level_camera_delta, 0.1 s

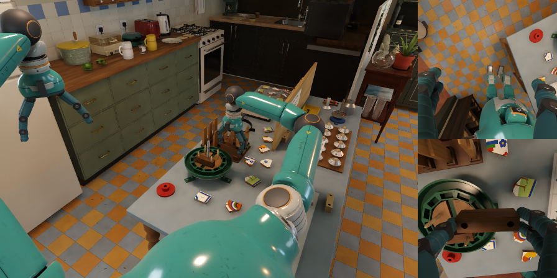R 100 645 891, -1 100 -1, 81 0 -59, 83, tips 0 -50 146, 12 50 147, -12 50 147. L -384 349 563, 0 100 0, 86 0 51, 126, tips 0 75 145, 12 -74 147, -12 -74 147. Base. Camera 803, 1 57 82, 100 -1 0

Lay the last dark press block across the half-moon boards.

R454493528501492499485t500515500i500489500m500489500 L500500500500500500500 B500500500
